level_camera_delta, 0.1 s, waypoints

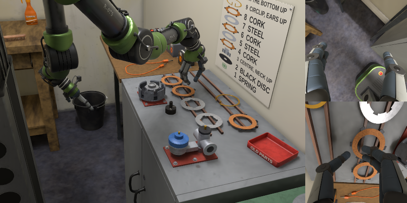R 174 543 1126, -3 100 -1, -87 -3 -49, 26, tips 0 -22 146, 12 21 147, -12 21 146. L -354 762 1284, 21 88 42, 84 5 -54, 126, tips 0 75 145, 12 -74 147, -12 -74 147. Base. Camera 1500, 1 50 86, 100 -2 0

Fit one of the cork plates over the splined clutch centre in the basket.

R489495496500510499534t500479500i500521500m500521500 L500500500501501500500 B500499500
